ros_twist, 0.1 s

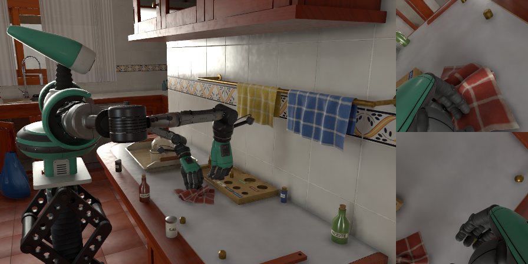R 459 -355 198, 0 76 -65, 0 -65 -76, 33, tips 15 22 125, 21 71 125, 4 71 125, -12 72 122, -28 74 110. L 475 -92 16, 0 -7 -100, -8 99 -7, 18, tips 15 -31 124, 21 -63 125, 4 -64 125, -13 -64 121, -27 -66 110. Base. Camera -86 -1313 591, 43 87 -23, 90 -45 -1

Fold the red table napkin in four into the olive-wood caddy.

right_twist: {linear: {x: 0.000, y: 0.000, z: 0.000}, angular: {x: 0.00, y: 0.00, z: 0.00}}
right_gripper: {position: 0.033}
right_thumb: {thumb_x: 0.000, thumb_y: 0.000, thumb_z: 0.000}
right_index: {index_x: 0.000, index_y: 0.000, index_z: 0.000}
right_middle: {middle_x: 0.000, middle_y: 0.000, middle_z: 0.000}
right_ring: {ring_x: 0.000, ring_y: 0.000, ring_z: 0.000}
right_little: {little_x: 0.000, little_y: 0.000, little_z: 0.000}
left_twist: {linear: {x: -0.005, y: 0.025, z: 0.002}, angular: {x: 0.03, y: 0.02, z: 0.00}}
left_gripper: {position: 0.032}
left_thumb: {thumb_x: -0.002, thumb_y: 0.023, thumb_z: -0.004}
left_index: {index_x: 0.000, index_y: 0.000, index_z: 0.000}
left_middle: {middle_x: 0.000, middle_y: -0.013, middle_z: 0.000}
left_ring: {ring_x: 0.000, ring_y: -0.010, ring_z: 0.000}
left_little: {little_x: 0.000, little_y: 0.000, little_z: 0.000}
cmd_vel: {linear: {x: 0.000, y: 0.000}, angular: {z: 0.00}}
